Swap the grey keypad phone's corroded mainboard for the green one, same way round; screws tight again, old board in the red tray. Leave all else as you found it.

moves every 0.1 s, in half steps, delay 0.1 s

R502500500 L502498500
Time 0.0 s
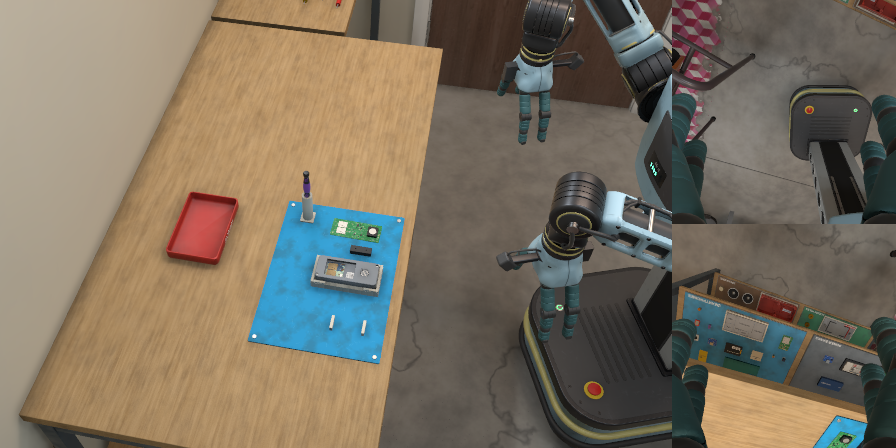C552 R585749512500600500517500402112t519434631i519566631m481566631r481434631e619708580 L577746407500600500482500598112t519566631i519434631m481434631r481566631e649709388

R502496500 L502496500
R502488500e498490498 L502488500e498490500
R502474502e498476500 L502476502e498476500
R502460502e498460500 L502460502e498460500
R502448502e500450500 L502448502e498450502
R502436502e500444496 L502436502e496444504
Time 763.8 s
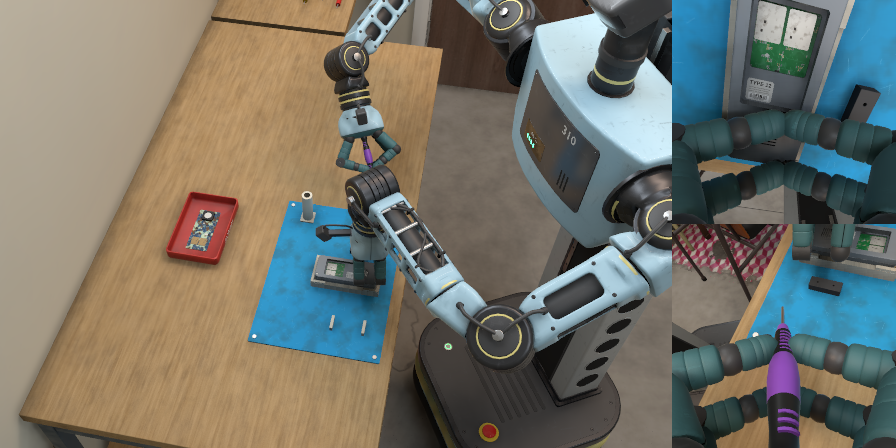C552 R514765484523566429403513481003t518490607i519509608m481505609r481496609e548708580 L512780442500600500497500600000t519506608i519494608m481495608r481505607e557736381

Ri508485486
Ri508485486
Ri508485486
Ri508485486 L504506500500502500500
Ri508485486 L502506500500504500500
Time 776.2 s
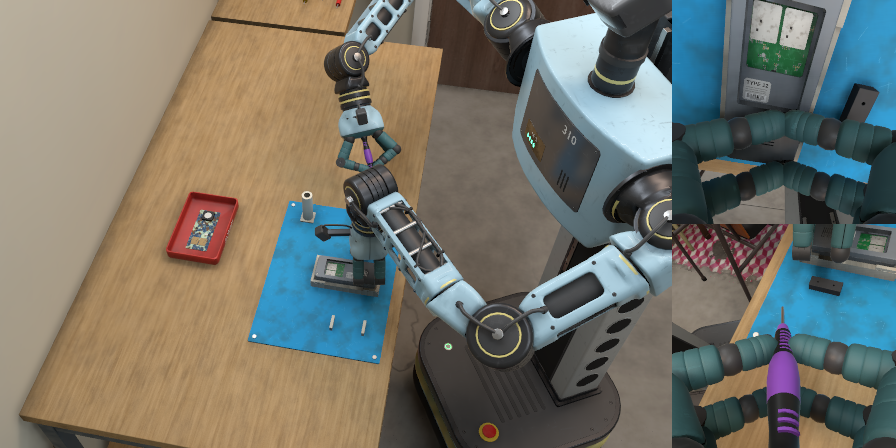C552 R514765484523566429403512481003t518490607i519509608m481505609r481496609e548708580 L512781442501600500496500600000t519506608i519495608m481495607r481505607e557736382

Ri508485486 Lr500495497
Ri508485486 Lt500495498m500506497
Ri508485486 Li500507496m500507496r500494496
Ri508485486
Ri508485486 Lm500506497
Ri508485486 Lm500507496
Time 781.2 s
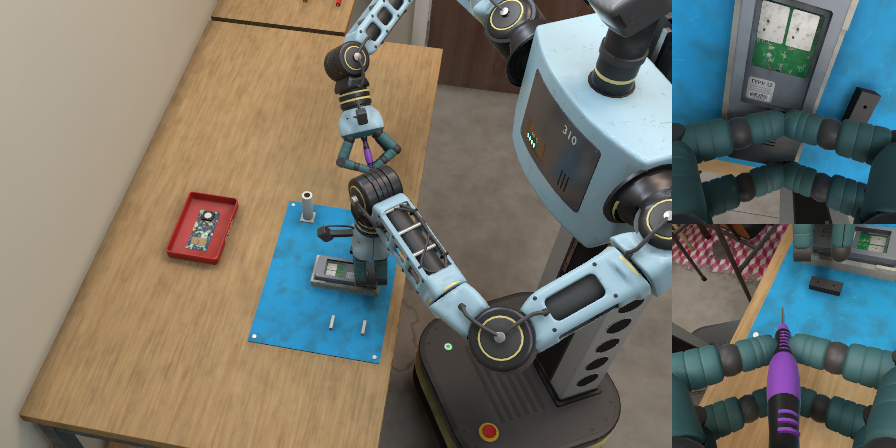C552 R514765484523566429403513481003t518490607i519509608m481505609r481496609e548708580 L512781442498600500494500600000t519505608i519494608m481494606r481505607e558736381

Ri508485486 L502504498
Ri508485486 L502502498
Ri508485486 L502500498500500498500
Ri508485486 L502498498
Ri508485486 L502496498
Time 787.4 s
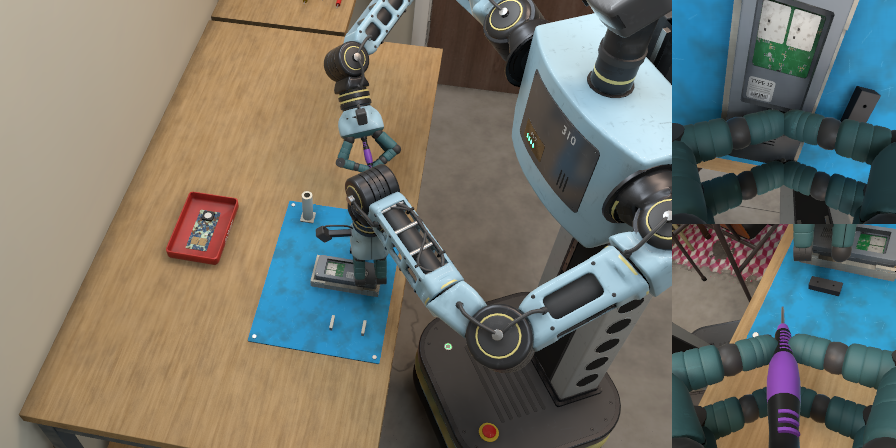C552 R514765484523566429403513481003t518490607i519509608m481505609r481496609e548708580 L512780442500600500494500600000t519506608i519494608m481495608r481505608e557736382

Ri508485486 Lt500497498i500505497m500504497r500496497
Ri508485486 Li500506497m500505497r500495497
Ri508485486 Lt500496498i500507496m500506496r500494496
Ri508485486 Lt500496497
Ri508485486 Li500507495m500507495r500493495
Ri508485486 Lt500495497i500508495
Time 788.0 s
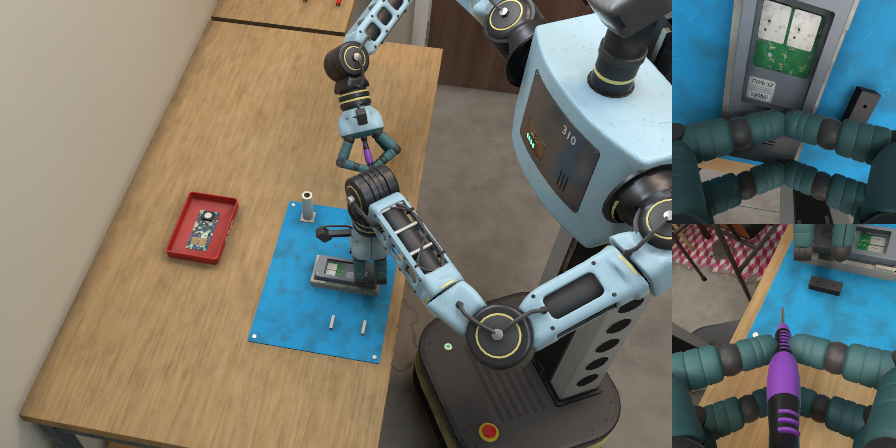C552 R514765484523566429403513481003t518490607i519509608m481505609r481496609e548708580 L512780442500600500494500600000t519506608i519494608m481495608r481506608e557735382

Ri508485486 Li500508494m500508494r500492494
Ri508485486 Li500509494r500491494
Ri508485486 Lt500494496i500509493m500509493r500491493
Ri508485486 Li500510493m500510493r500490493
Ri508485486 Lt500494495i500510492m500510492r500490492
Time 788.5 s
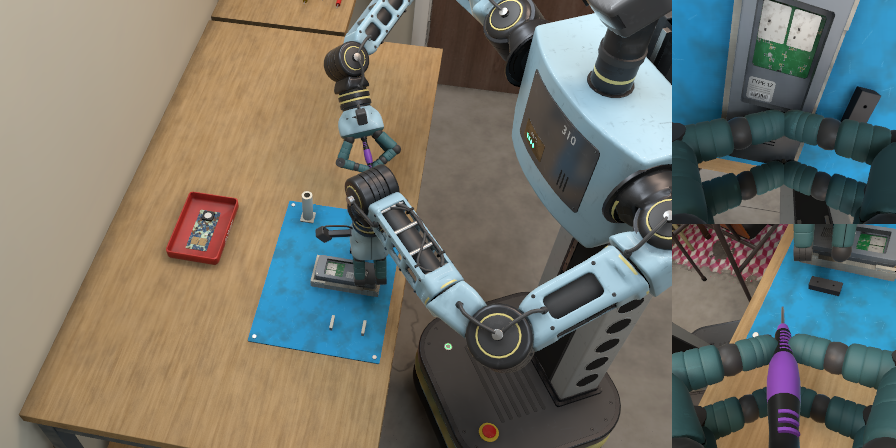C552 R514765484523566429403513481003t518490607i519509608m481505609r481496609e548708580 L512781442500600500494500600000t519505608i519495608m481495608r481505608e557736382

Ri508485486 Lt500493495i500511492r500489492
Ri508485486 Li500511491m500511491r500489491
Ri508485486 Li500512491r500488491
Ri508485486 Lt500492494i500512490m500512490r500488490
Ri508485486
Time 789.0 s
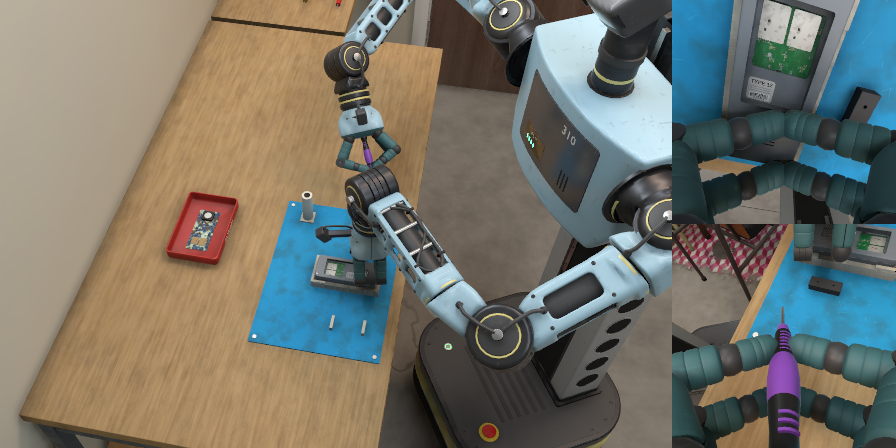C552 R514765484523566429403513481003t518490607i519509608m481505609r481496609e548708580 L512781442500600500494500600000t519505608i519495608m481495608r481505608e557736382

Ri508485486 Li500513489m500513489r500487489
Ri508485486 L502504498500500498500
Ri508485486 L502504498500500496500t500491493i500514488m500514488r500486488
Ri508485486
Ri508485486 L502504498502502496500i500515487m500514487r500485487
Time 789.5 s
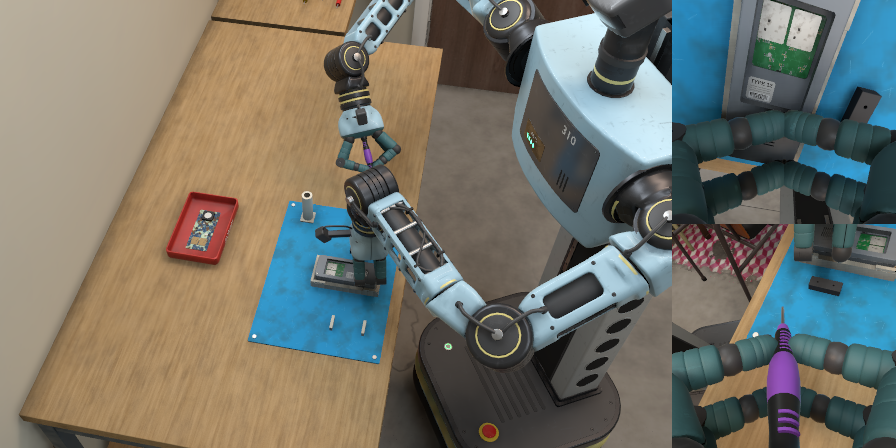C552 R514765484523566429403513481003t518490607i519509608m481505609r481496609e548708580 L512781442501600500494500600000t519505607i519495607m481495608r481505608e557735382

Ri508485486 L502504498502500496500t500490492m500515486
Ri508485486 L502504498501500494500r500485486
Ri508485486 L502504498499500494500i500515487
Ri508485486 L502504498499500494500
Ri508485485
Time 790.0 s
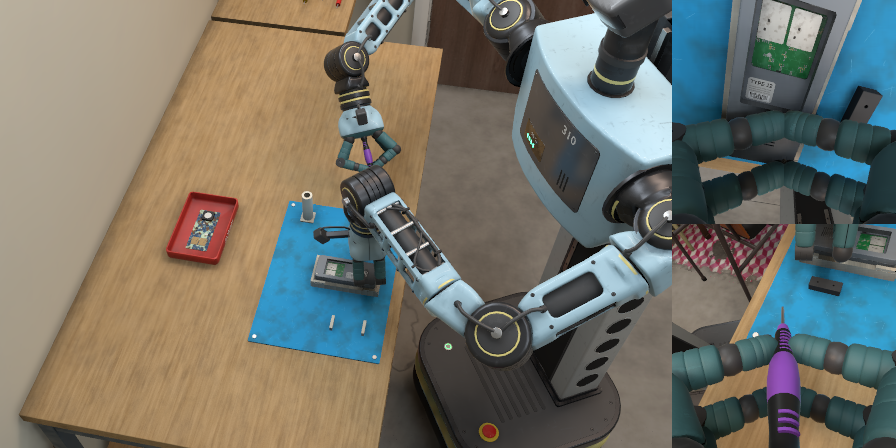C552 R514765484523566429403513481003t518490607i519509608m481505609r481496609e548708580 L512781442504600500494500600000t519505607i519495607m481495607r481505608e557735383

Ri508485485
Ri508485486
Ri508485486
Ri508485486 L504504498500500498500
Ri508485485
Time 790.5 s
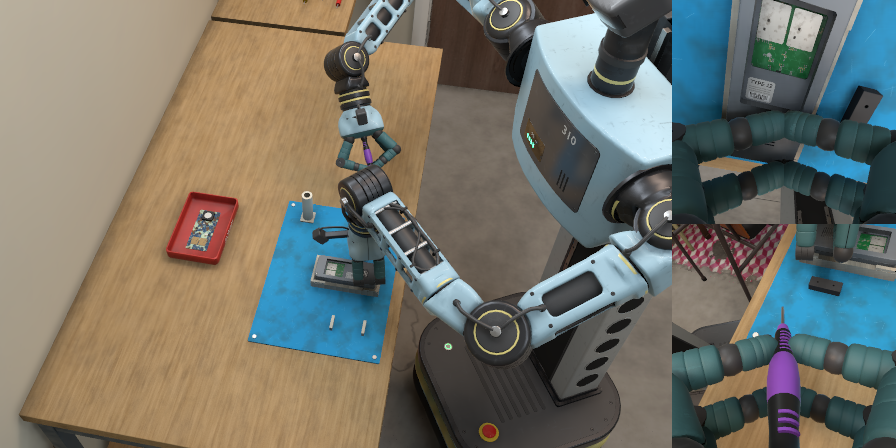C552 R514765484523566429403513481003t518490607i519509608m481505609r481496609e548708580 L512781442505600500494500600000t519505607i519495607m481495607r481505607e557735383

Ri508485485
Ri508485485
Ri508485486
Ri508485486
Ri508485485 L502504500
Ri508485485
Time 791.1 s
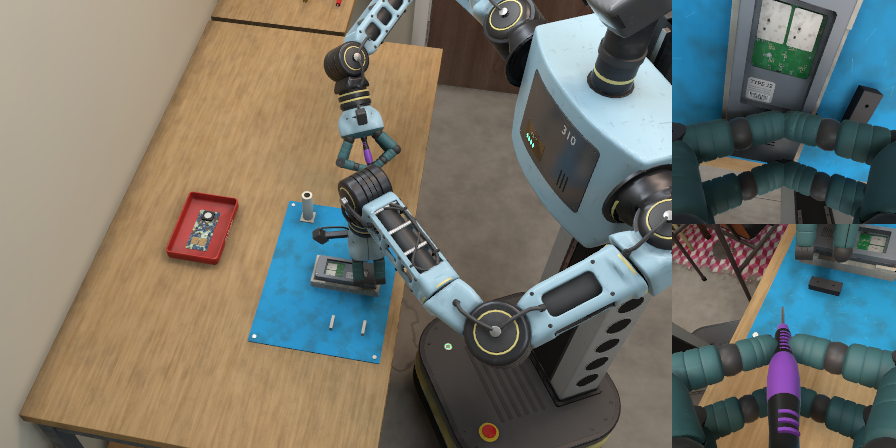C552 R514765484523566429403513481003t518490607i519509608m481505609r481496609e548708580 L512781442505600500494500600000t519505607i519495607m481495607r481505607e557735383

Ri508485485
Ri508485485 L504504500
Ri508485485 L504504500500500498500
Ri508485485
Ri508485485
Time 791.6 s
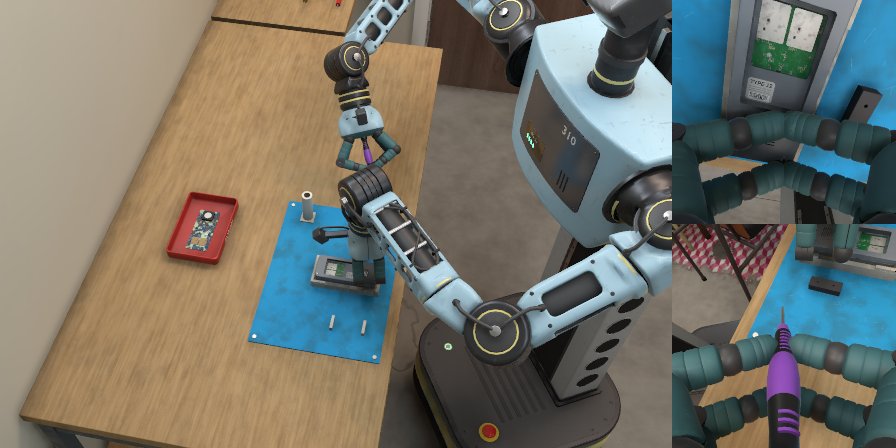C552 R514765484523566429403513481003t518490607i519509608m481505609r481496609e548708580 L512781442505600500494500600000t519505607i519495607m481495607r481505607e557735383

Ri508485485
Ri508485485
Ri508485485
Ri508485485
Ri508485485
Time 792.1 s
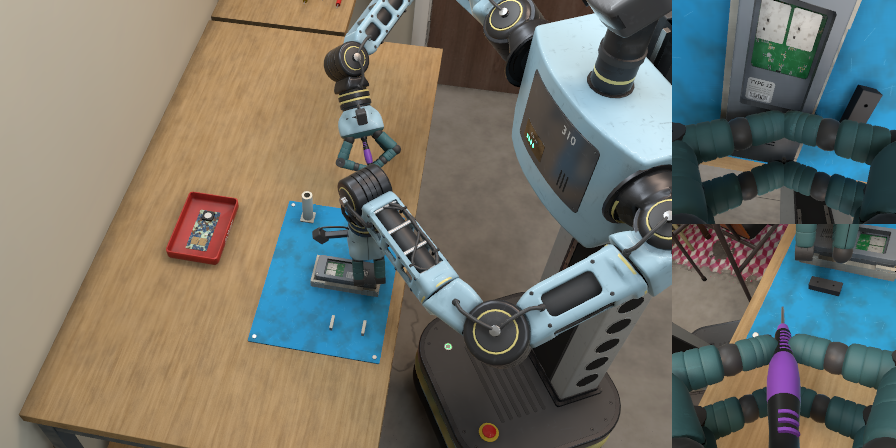C552 R514765484523566429403513481003t518490607i519509608m481505609r481496609e548708580 L512781442505600500494500600000t519505607i519495607m481495607r481505608e557735383

Ri508485485
Ri508485485
Ri508485485
Ri508485485 L504502500t500494496i500510492m500510491r500489491
Ri508485485 L504500500t500501500i500501499m500501498r500498498
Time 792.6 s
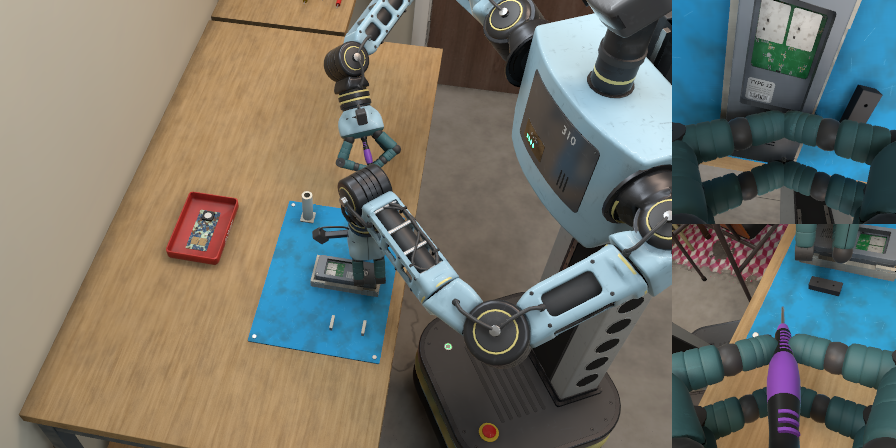C552 R514765484523566429403513481003t518490607i519509608m481505609r481496609e548708580 L512781442505600500494500600000t519505607i519495607m481495607r481505608e557735383

Ri508485485 L504498500t500505502i500495502m500495501r500504501
Ri508485485 L504494500r500505501
Ri508485485 L502492498500500502500m500497501
Ri508485485 L502490498500500504500
Ri508485485 L502490498501500506500t500501501
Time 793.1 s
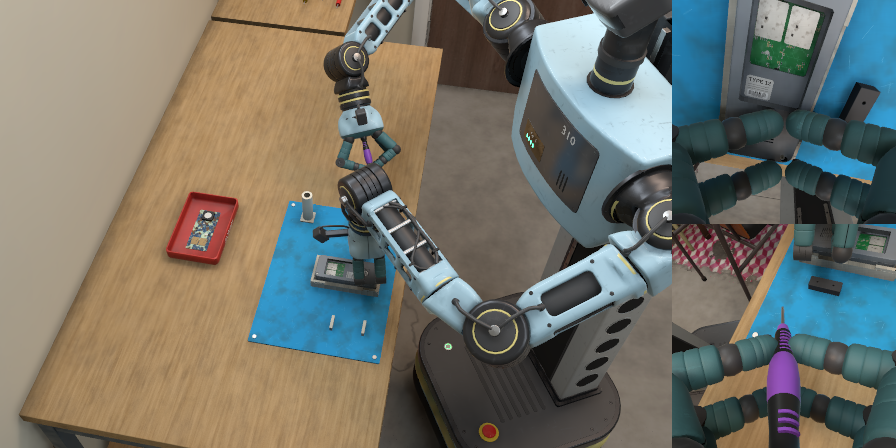C552 R514765484523566429403513481003t518490607i519509608m481505609r481496609e548708580 L512780443505600500494500600002t519509609i519491608m481491609r481510609e556735383

Ri508485485 L504490500501500508500
Ri508485485 L504490500501500508500
Ri508485485 L502492500
Ri508485485 L502492498498500504500
Ri508485485
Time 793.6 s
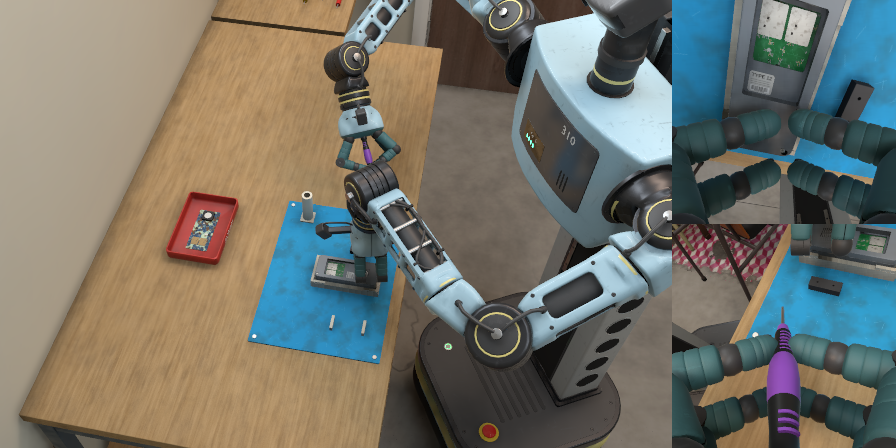C552 R514765484523566429403513481003t518490607i519509608m481505609r481496609e548708580 L512778443501600500494500600003t519510609i519490609m481490609r481510609e557735382

Ri508485485
Ri508485485
Ri508485485
Ri508485485
Ri508485485
Ri508485485
Rt500510493i508485486
Ri508485486
Ri508485485
Ri508485485
Ri508485485 L502492500
Ri508485485 L502480500
Ri508485485 L502466500
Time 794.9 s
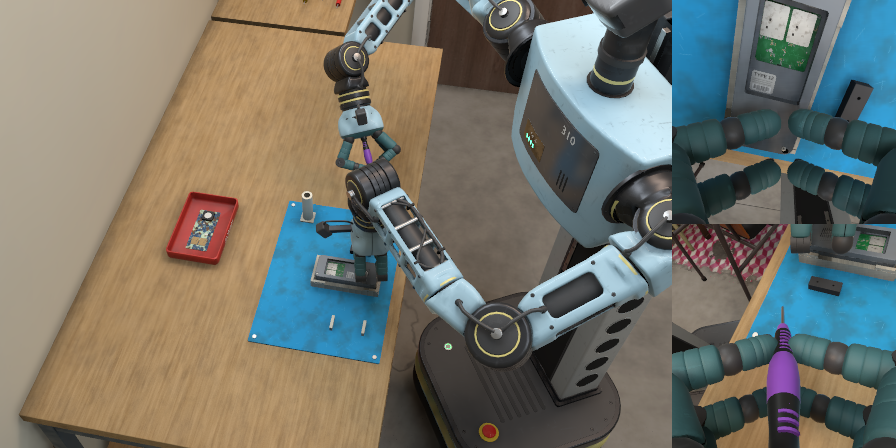C552 R514765484523566429403513481003t518490607i519509608m481505609r481496609e548708580 L512777442500600500494501600003t519510609i519490609m481490609r481510609e557734382

Ri508485485 L502454500
Ri508485485 L504456498502502504500
Ri508485485 L505468493505506506500
Ri508485485 L507482491507508509500
Ri508485485 L507490487507510511500
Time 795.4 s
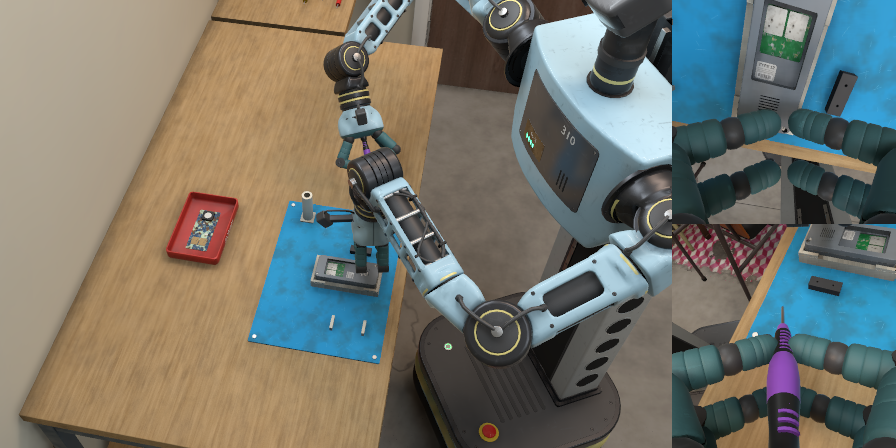C552 R514765484523566429403513481003t518490607i519509608m481505609r481496609e548708580 L512770442498600501496499600003t519510609i519490609m481490609r481510609e556732380

Ri508485485 L507492487509510515500
Ri508485485 L509490485510512517500
Ri508485485 L511490483512514519500
Ri508485485 L510488481514516523500
Ri508485485 L512488479516520525500
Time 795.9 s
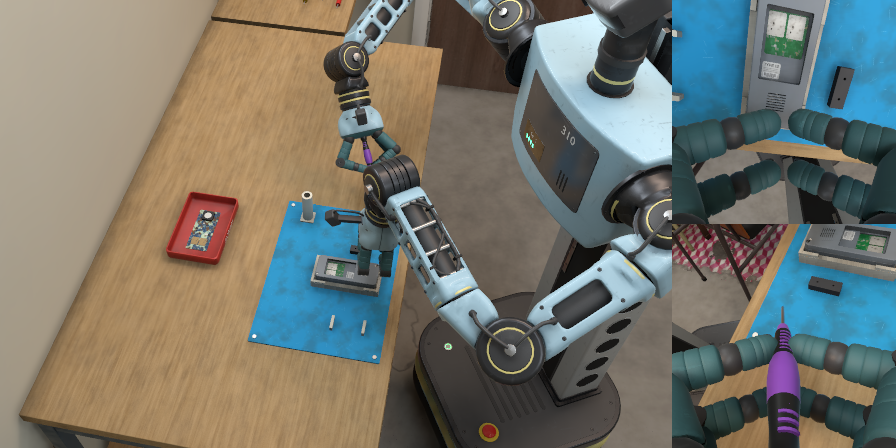C552 R514765484523566429403513481003t518490607i519509608m481505609r481496609e548708580 L513768440487599508504492600003t519510609i519490609m481490609r481510609e561734372

Ri508485485 L514486475519522528500
Ri508485485 L516484473519524532500
Ri508485485 L519484470521526534500e574504427
Ri508485485 L521484468523528538500
Ri508485485 L523486466524530540500
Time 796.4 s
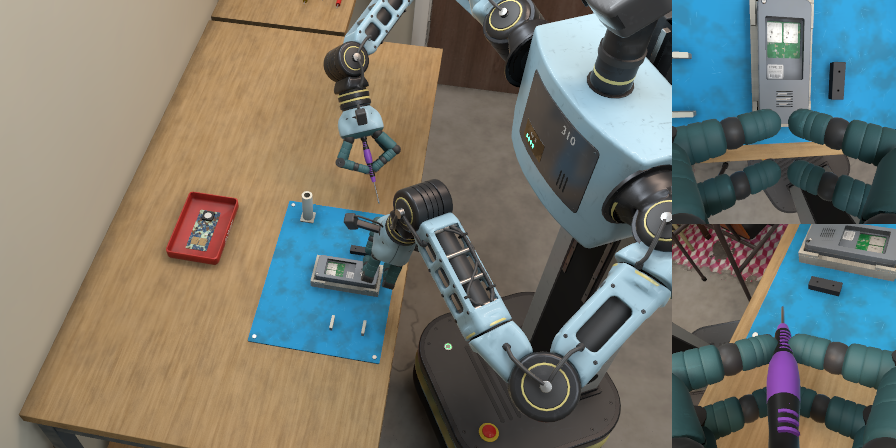C552 R514765484523566429403513481003t518490607i519509608m481505609r481496609e548708580 L515765435469592524523483596003t519510609i519490609m481490609r481510609e574736359

Ri508485485 L523488462526532542500
Ri508485485 L525490460528534544500
R502498496502500502500i508485486 L527492459528534546500
R501496492506500503500i508485486 L527496459528534546500
R501492486509498505500i508485485 L529500459528534546500
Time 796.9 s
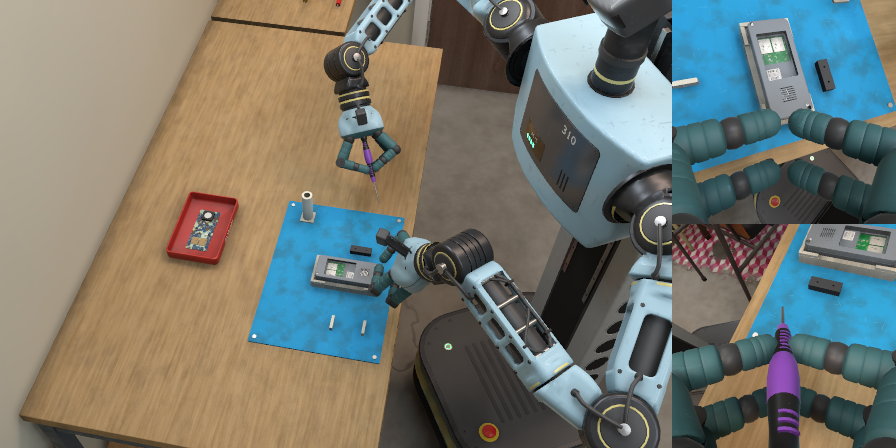C552 R514765484523567429403512481003t518490607i519509608m481505609r481496609e548708580 L519763428452574548549477584003t519510609i519490609m481490609r481510609e599734345

R500490482512496505500i508485485 L529502459528534546500
R500488478514496505500i508485486 L527506459528532544500
R500486474517496507500t499510492i508485486 L522508458528528542500
R499486470519496508500i508485486 L520510458526526540500
R501484464523494512500i508485486 L517512460523524536500
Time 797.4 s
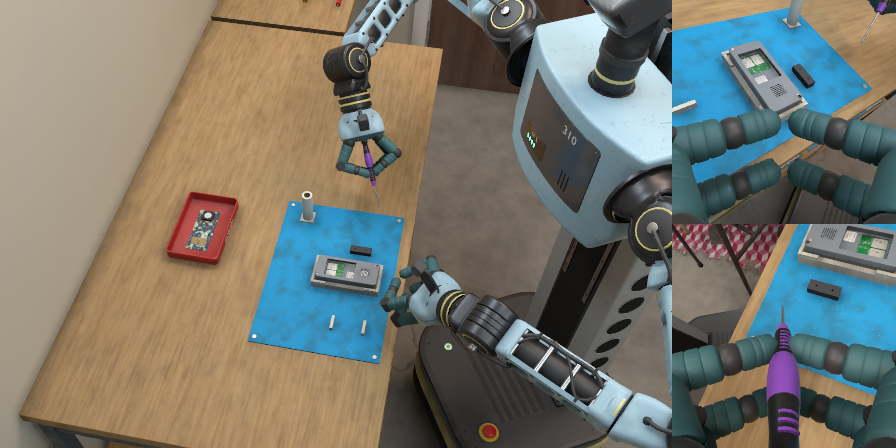C552 R514763480522574436403511479003t518490607i519509608m481505609r481496609e543710577 L525763422448547571574482565003t519510609i519490609m481490609r481510609e618726340

R500482458527494514500i508485486 L517510464521522534500
R500482452529494515500i508485486 L515510469521520530500
R499482446533494515500i508485486 L516508473519518528500
R501486442536492517500i508485486 L514508477516516525500
R500488438536492517500i508485486 L512508481514514523500
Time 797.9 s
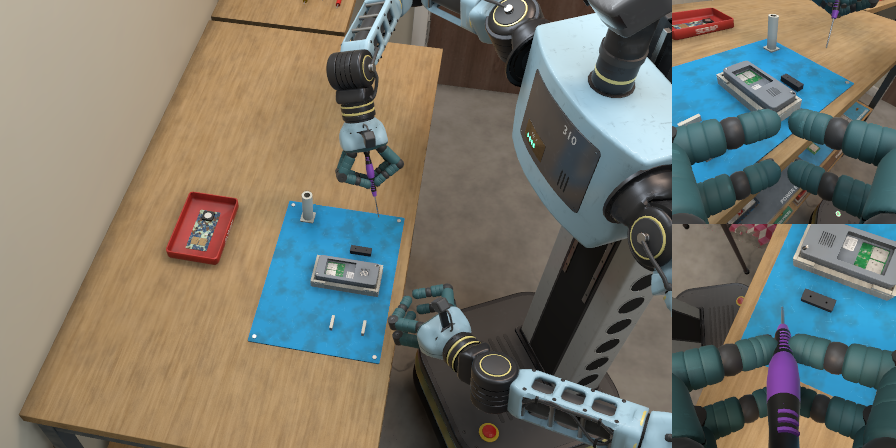C552 R513760471517586453403506476003t518490607i519509608m481505609r481496609e530716567 L528764415452526584585491552003t519510609i519490609m481490609r481510609e624731343

R500492438536492519500i508485486 L513506483512512519500
R502496438536492519500i508485486 L511506485510512517500
R503500440536492519500i508485486e432496386 L511506487509510513500
R503502444534492517500i508485486e442490389 L509504491507508511500e503526514
R503504447531494515500i508485486 Le503520510
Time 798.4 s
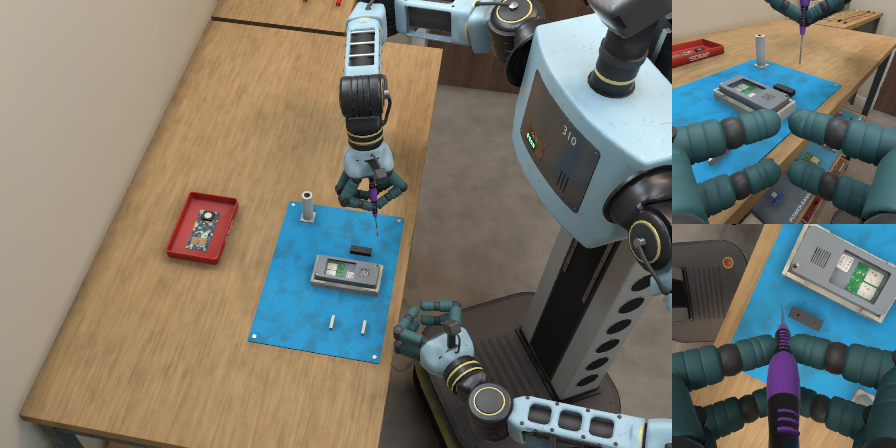C552 R513760459508597477404501472003t518490607i519509608m481505609r481496609e515718545 L530766412457514589590499544003t519510609i519490609m481490609r481510609e626736345

R504506453527494514500i508485486
R504508459523494512500i508485486
R505508465519494510500i508485486
R503506472517496509500i508485486
R504504476515496507500i508485486
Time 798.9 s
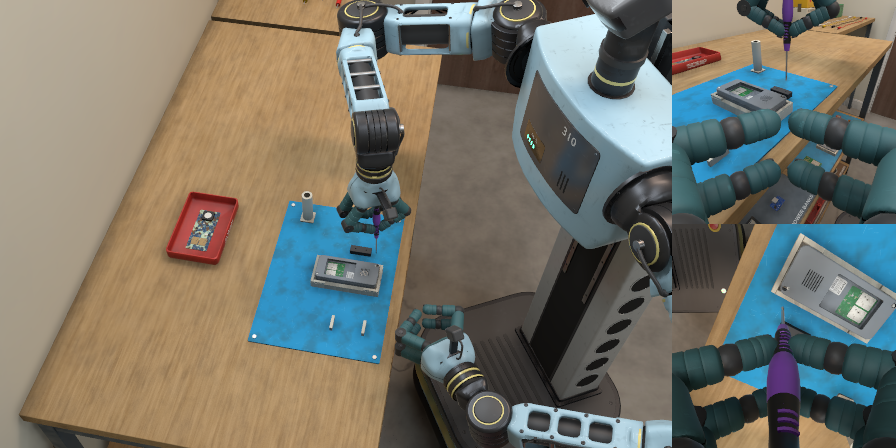C552 R514761450501600495405499468003t518490607i519509608m481505609r481496609e509716528 L531766411458512590590500543003t519510609i519490609m481490609r481510609e626737346

R502504480513498507500i508485486
R503504486i508485486
Ri508485486
Ri508485486
Ri508485486
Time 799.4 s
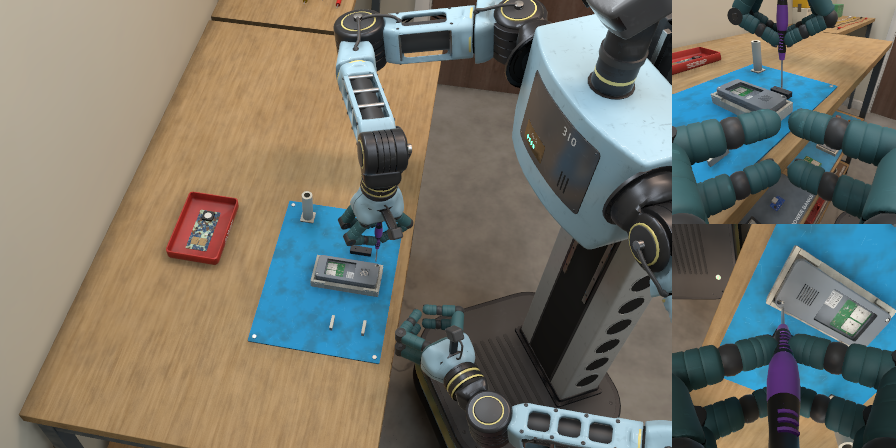C552 R514762447497600502406498466003t518490607i519509608m481505609r481496609e509715522 L531766411458512590590500543003t519510609i519490609m481490609r481510609e626737346

Ri508485486
Ri508485486
Ri508485486
Ri508485486
Ri507485486 L500500504
R500500504i507485486
Ri507485486
Ri507485486
Ri507485486
Ri507485486
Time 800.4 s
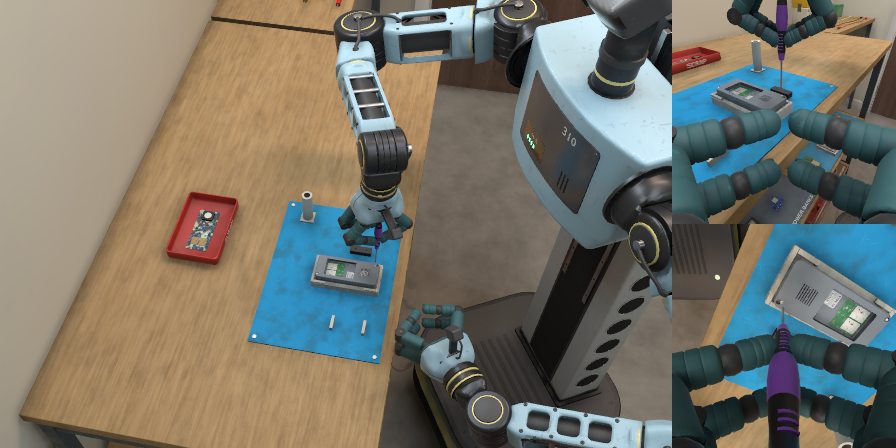C552 R514762447497600502406498466003t518490607i519509608m481505609r481496609e509715522 L531766412458512590590500543003t519510609i519490609m481490609r481510609e626738346

Ri507485486
Ri507485486
R498504500500500498500i507485486
R496508500i507485486
R496510500i507485486
R498510500500498498500i507485486
R502508502i507485486
R502508502i507485486
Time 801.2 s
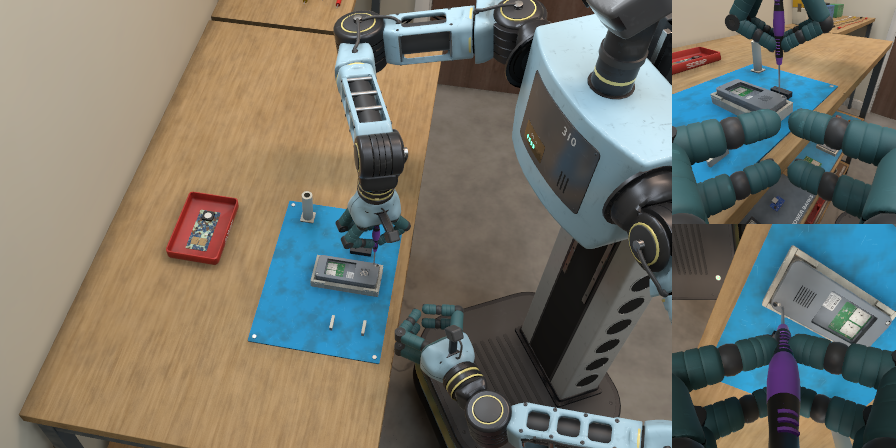C552 R513764447499600502406499466003t518490607i519509608m481505609r481496609e509716522 L531766412458512590590500543003t519510609i519490609m481490609r481510609e626738346

R502506502500500500500i507485486
Ri507485486
R502502502i507485486
Ri507485486
Ri507485486
R500500502i507485486
